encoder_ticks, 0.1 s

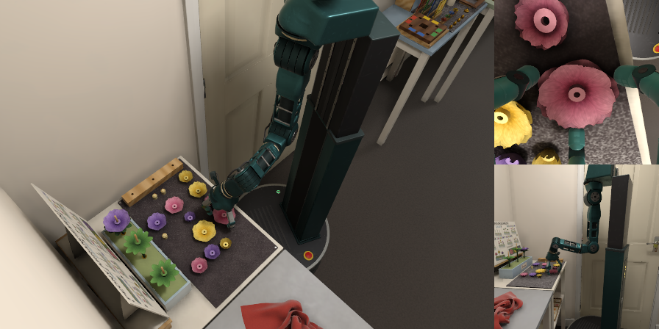R joints -41 -8 113 -36 -87 -119, 334 135 21, 0 0 -100, -91 41 0, 81, tips 0 -49 152, 42 24 152, -42 24 152. Torso joints 732. Base. Camera 535 765 1249, -23 -53 -81, -94 34 5
1582,1961,3331,1640,1061,698,81,0,-49,152,42,24,152,-42,24,152,732,0,0,2048

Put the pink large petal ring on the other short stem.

1582,1961,3332,1640,1061,698,71,0,-44,152,38,22,152,-38,22,152,732,0,0,2048
